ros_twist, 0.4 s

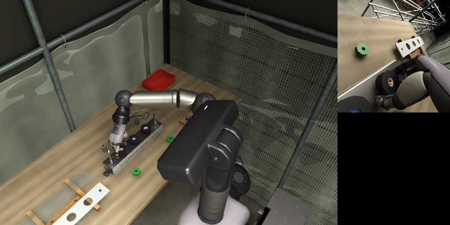R 497 -90 63, 0 -1 -100, -28 96 -1, 35, tips 13 7 104, 13 73 106, 5 37 56, -8 34 50. Base. Camera -95 355 977, 44 -55 -71, -79 -62 -1

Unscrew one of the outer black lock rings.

twist: {linear: {x: -0.001, y: 0.002, z: 0.000}, angular: {x: 0.00, y: 0.00, z: -1.93}}
gripper: {position: 0.036}
thumb: {thumb_x: 0.000, thumb_y: 0.000, thumb_z: 0.000}
index: {index_x: 0.000, index_y: -0.002, index_z: 0.000}
middle: {middle_x: 0.000, middle_y: -0.001, middle_z: 0.009}
ring: {ring_x: 0.000, ring_y: 0.000, ring_z: 0.008}
cmd_vel: {linear: {x: 0.000, y: 0.000}, angular: {z: 0.000}}
